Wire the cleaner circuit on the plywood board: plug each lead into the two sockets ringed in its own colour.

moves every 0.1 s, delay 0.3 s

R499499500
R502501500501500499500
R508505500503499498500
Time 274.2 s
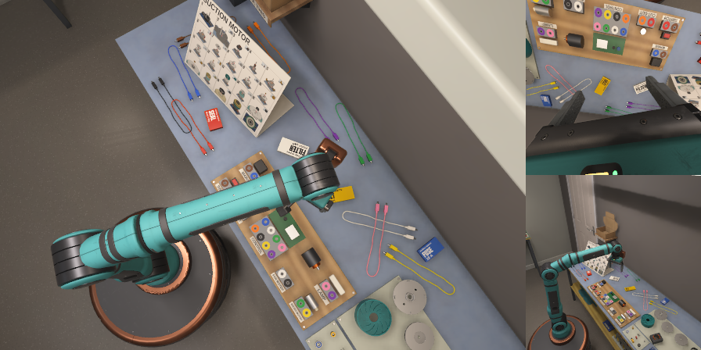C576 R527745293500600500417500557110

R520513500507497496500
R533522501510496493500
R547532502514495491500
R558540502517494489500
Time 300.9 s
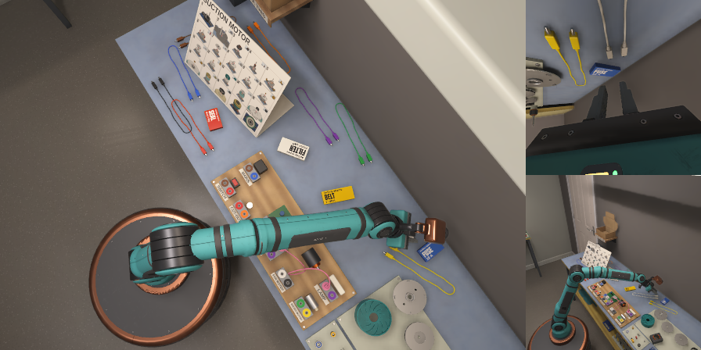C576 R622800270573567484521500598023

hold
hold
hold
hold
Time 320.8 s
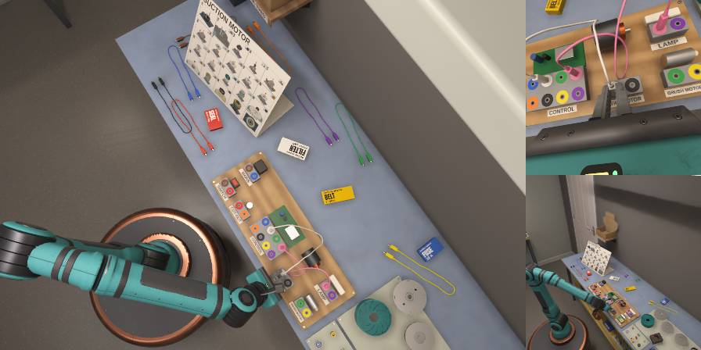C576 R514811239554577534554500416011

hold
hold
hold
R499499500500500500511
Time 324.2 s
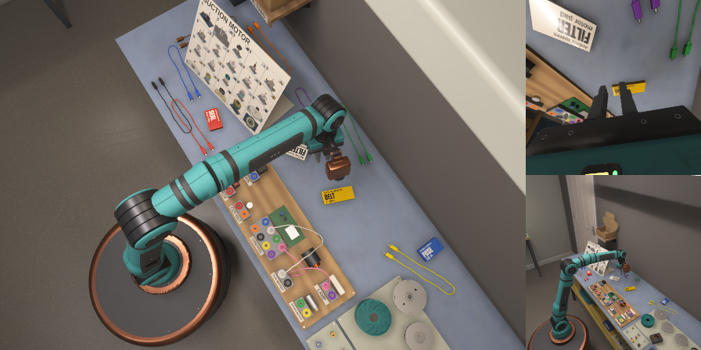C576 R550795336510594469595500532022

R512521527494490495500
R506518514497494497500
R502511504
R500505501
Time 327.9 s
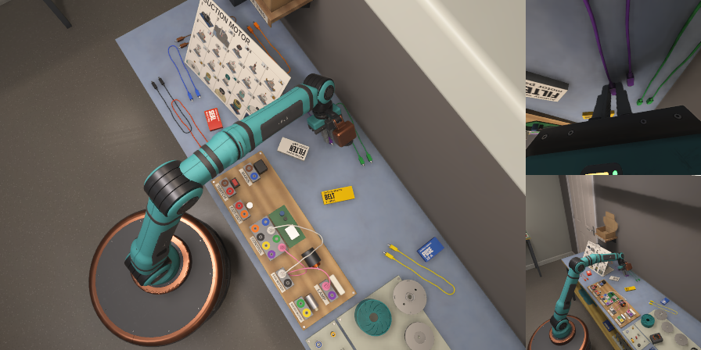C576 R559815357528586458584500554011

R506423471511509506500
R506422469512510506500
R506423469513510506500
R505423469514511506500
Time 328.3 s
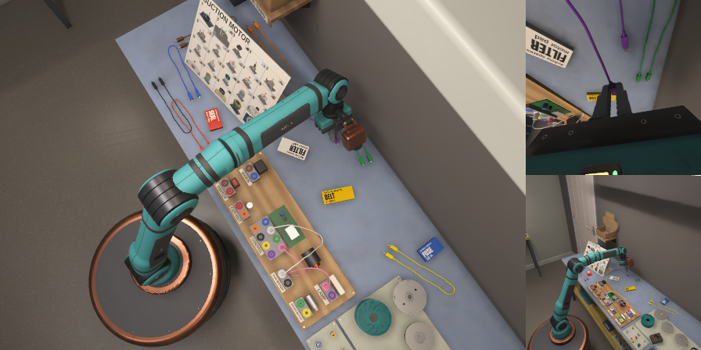C576 R560793350520591464588500548011

R505423470515511506500
R505423471516512506500
R505424472517512505500
R504425474519514505500
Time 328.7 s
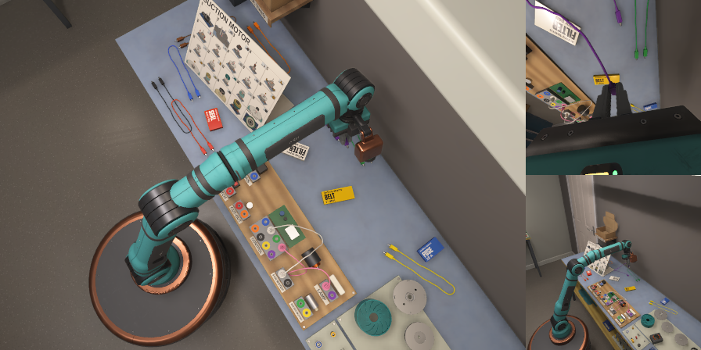C576 R563768340510597477593500538011

R503425477521515504500
R499428482525518504500
R495435489528520503500
R489451497529522502500
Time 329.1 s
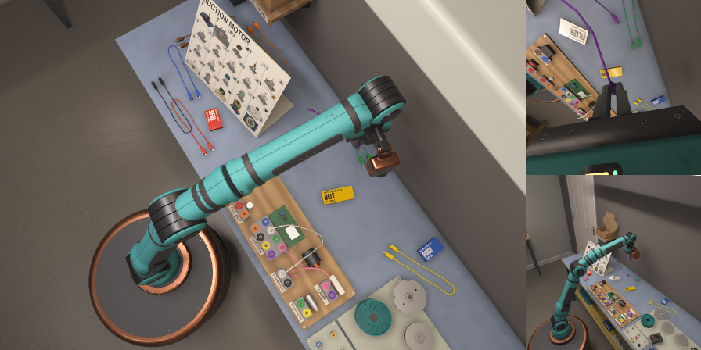C576 R565742330502600495597500524011

R483468502529522500500
R476487505527521498500
R469501506524520496500
R464514507521519495500
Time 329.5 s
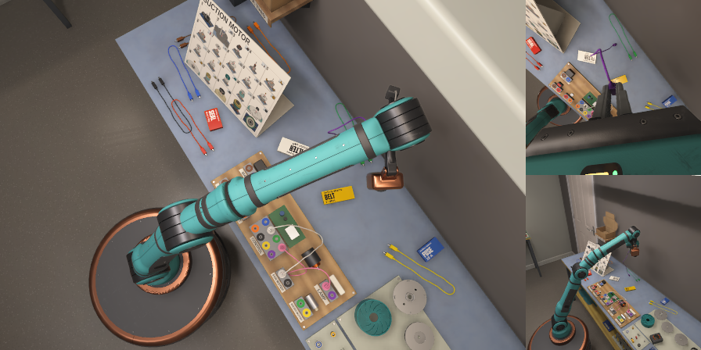C576 R565720326500597525600500502011

R461523509519518495500
R459531512517517494500
R457536513516517494500
R455541507514516494500
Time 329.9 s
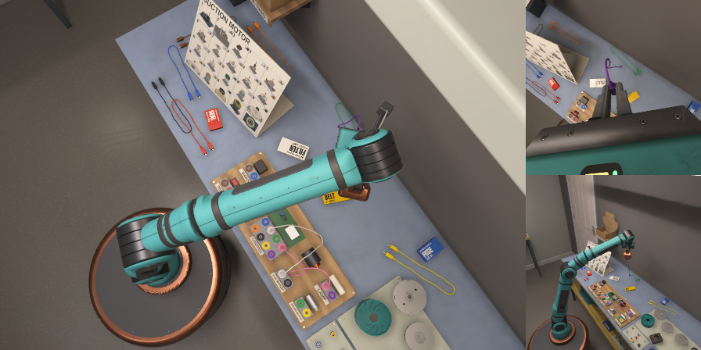C576 R556718327511585551598500478011

R454545497512515494500
R456548480510513494500
R458548466508512495500
R461546453506510496500
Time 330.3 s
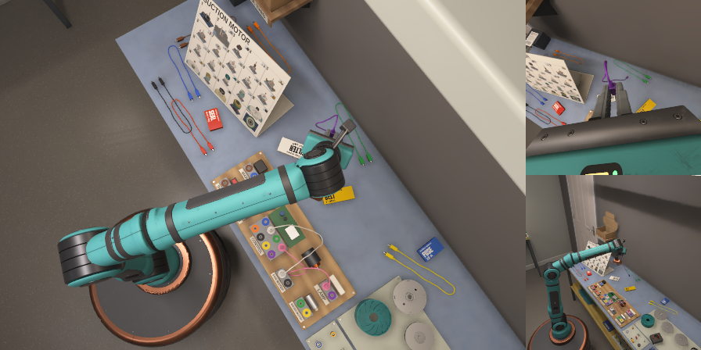C576 R542729331528572563592500460011

R464544444505509497500
R468542437504507497500
R471540433504506497500
R473538430503506497500
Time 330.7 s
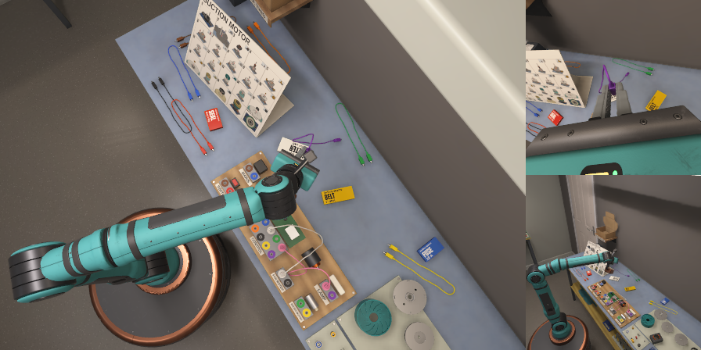C576 R529745322541563566585500447011

R475537430502506498500
R476538430502506498500
R478540431502505498500
R480544432502504498500
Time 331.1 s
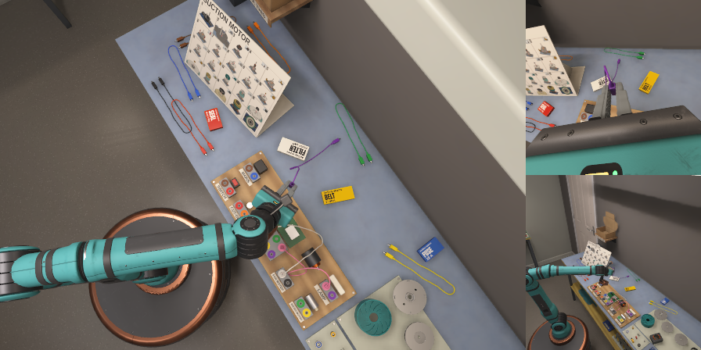C576 R519759300548557566581500441011

R482548435502504498500
R484553441501504499500
R487557450501503499500
R490556463
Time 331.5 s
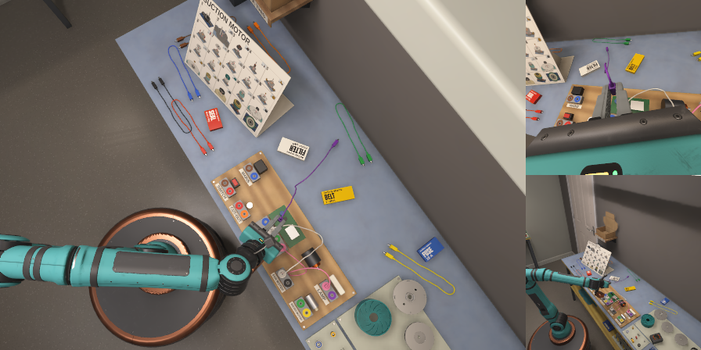C576 R511773277554554565577500436011

R494551475500501500500
R497540486500501500500
R498528493
R499516497
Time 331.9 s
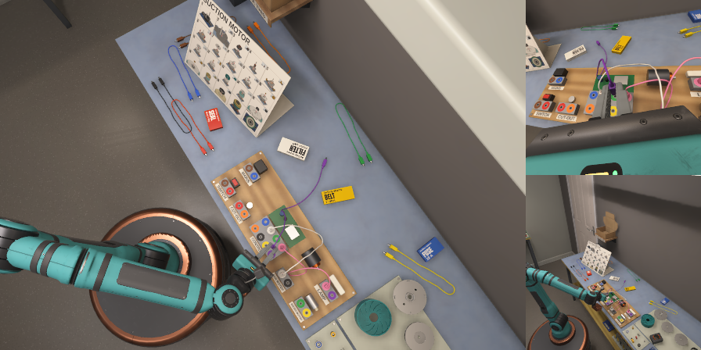C576 R507791260557552564574500433011

hold
R499501499
hold
hold
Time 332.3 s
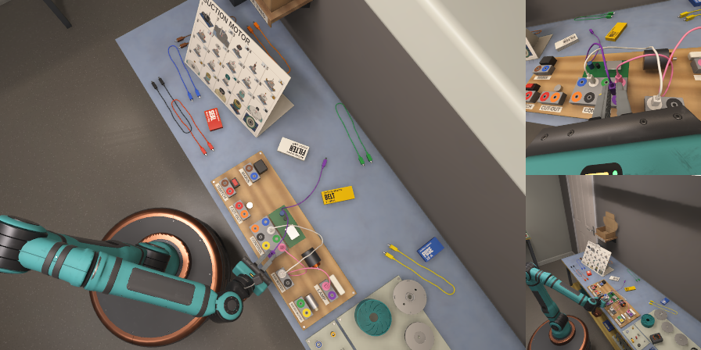C576 R506803256558551563574500433011

hold
R499503499
R499507499
R499509499
R500508499
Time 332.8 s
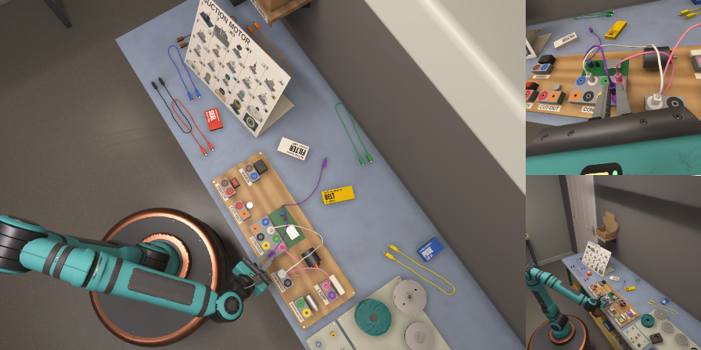C576 R506804256558552563574500433011

R500507499
R500507499
R499507500
R499507500
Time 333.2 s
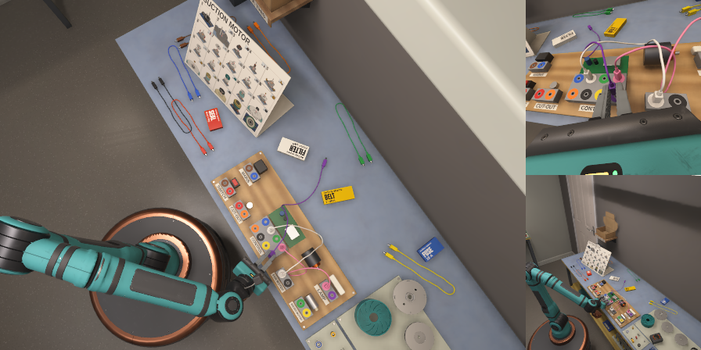C576 R506807256558552563574500433011

R499509500
R500510500
R500510500499500501500
R500507501
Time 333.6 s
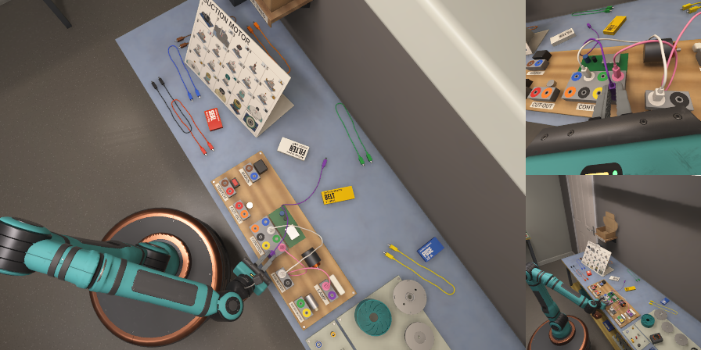C576 R506809256558551563574500433011

R500507501
hold
hold
R499502500499500501500
R499498500500500500500
R499497500
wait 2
